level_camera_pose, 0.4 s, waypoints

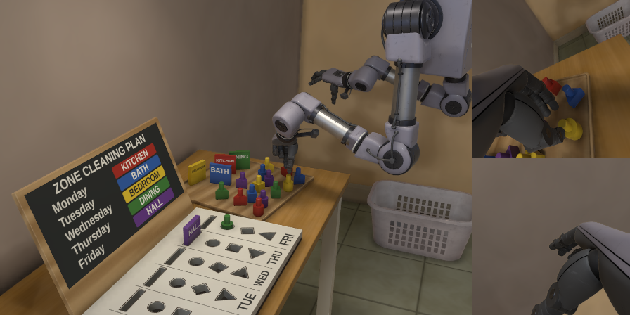R 345 534 1984, -19 73 65, -69 -57 45, 96, tips 15 -12 123, 26 105 124, 5 106 125, -16 106 122, -40 102 103. L 172 656 1516, 1 100 0, -5 0 -100, 25, tips 15 -26 125, 22 -67 125, 5 -66 125, -11 -40 66, -27 -38 59. Base. Camera 745, 0 38 92, 100 0 0
R586633746481573565431443545096t500500500i500500500m500500500r500500500l500500500 L543664629501600500495500400025t500500500i500500500m500500500r500500500l500500500 B500500500

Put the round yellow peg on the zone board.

L543669629500600500495500400026t500499500m500501500
